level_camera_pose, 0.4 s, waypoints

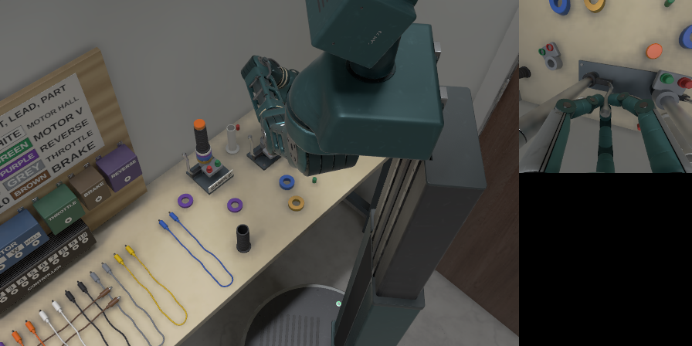R 89 1204 1080, 18 97 14, -92 21 -34, 6, tips 0 -12 152, 11 7 152, -8 5 152. Base. Camera 1338, -1 82 57, 100 1 0
R522801520518597514408521466006t500500500i500500500m500500500 B500500500

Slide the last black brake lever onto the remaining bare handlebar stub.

R522801520518597514408521466028t500488500i511506500m487508500
